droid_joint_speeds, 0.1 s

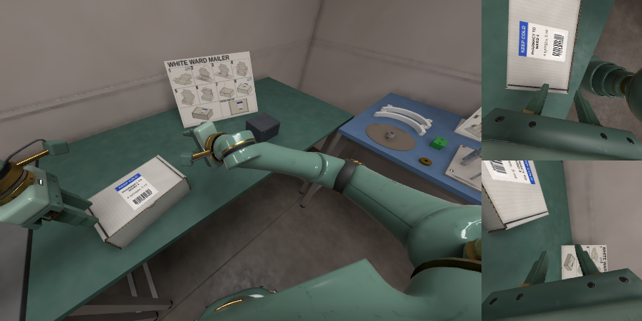R joints 58 25 -63 119 36 -77 -21, 533 19 182, 76 50 -41, 34 23 91, 50. L joints 64 68 -48 127 130 -114 33, 386 267 160, 3 -24 -97, -86 -50 9, 50. Torso joints 329. Base. Head -16 48. Camera 145 -21 503, 64 -18 -74, -27 -96 0

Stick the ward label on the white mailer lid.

[0.00, 0.00, 0.00, 0.00, 0.00, 0.01, 0.00, 0.54, -0.17, 0.82, 0.27, 0.11, 0.35, 0.27, -0.66, 0.55, 0.000, 0.000, 0.000, 0.00, 0.00, 0.00]
